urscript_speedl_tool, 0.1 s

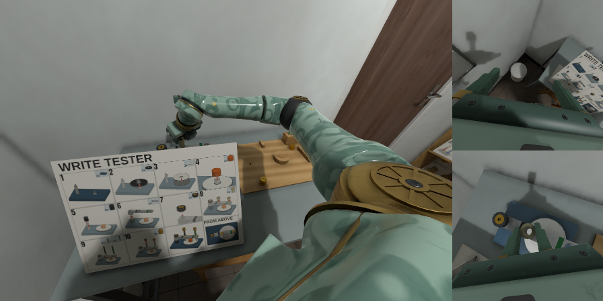R -180 351 481, -41 82 40, 69 -1 72, 29. L -464 92 -158, -39 73 56, 78 -5 62, 110. Base. Head -43 41. Camera 501, 0 65 76, 100 0 0

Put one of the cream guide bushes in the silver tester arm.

speedl(in_tool([-0.007, -0.001, 0.024, 0.00, 0.00, 0.00]), a=5) # right
rq_move(255) # right
speedl(in_tool([0.000, 0.000, 0.000, 0.00, 0.00, 0.00]), a=5) # left
rq_move(0) # left
set_base([0.000, 0.000, 0.00])
set_head([0.00, 0.00])
